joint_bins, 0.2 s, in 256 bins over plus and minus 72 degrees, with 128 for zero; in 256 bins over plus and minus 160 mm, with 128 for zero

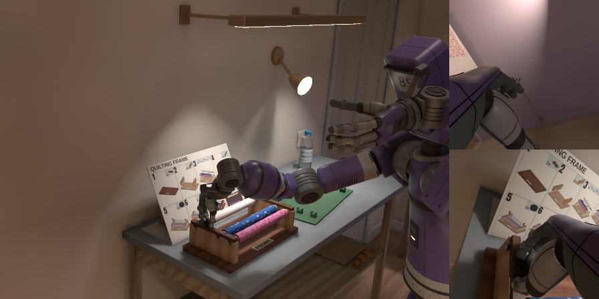R joints 75 8 -35 60 -2 -110 81, 617 -194 123, 0 1 -100, 37 -93 -1, 29, tips 15 24 124, 24 68 125, 7 68 125, -10 41 61. L joints 34 123 24 132 -112 69 1, 408 302 589, 96 -27 -1, -26 -93 28, 96, tips 15 12 123, 21 -106 124, 4 -106 125, -13 -107 122. Torso joints 515. Base. Camera 695 1197 805, -8 -95 -30, -100 7 4

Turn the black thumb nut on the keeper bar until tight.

120 142 126 151 144 143 99 77 128 128 128 128 128 128 128 128 128 128 128 130 128 128 128 128 128 128 128 255 128 128 128 128 128 128 128 128 128 128 128 128 128 128 128 128
